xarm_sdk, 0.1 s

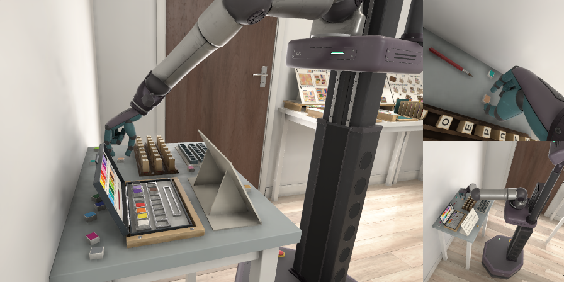R 595 -273 32, 0 0 -100, 93 -36 0, 15, tips 15 26 124, 15 68 126, 7 43 74, -10 41 66, -21 39 59. Base. Camera 774 505 300, -52 -81 -28, -85 53 5
arm.set_servo_cartesian([594.8, -273.5, 31.6, 179.9, 0.0, 69.0])
arm.set_gripper_position(134)
arm.move_thumb(15.1, 25.6, 124.4)
arm.move_index(15.1, 68.2, 125.8)
arm.move_middle(6.7, 43.3, 74.4)
arm.move_ring(-10.1, 40.6, 66.2)
arm.move_little(-21.2, 39.0, 59.3)
base.move(0.0, 0.0, 0.0)

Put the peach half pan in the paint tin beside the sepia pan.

arm.set_servo_cartesian([594.7, -273.7, 21.2, 179.9, 0.0, 69.0])
arm.set_gripper_position(136)
arm.move_thumb(15.2, 25.3, 124.4)
arm.move_middle(6.7, 43.3, 74.6)
arm.move_ring(-10.2, 40.7, 66.4)
arm.move_little(-21.6, 39.0, 58.6)
base.move(0.0, 0.1, 0.0)
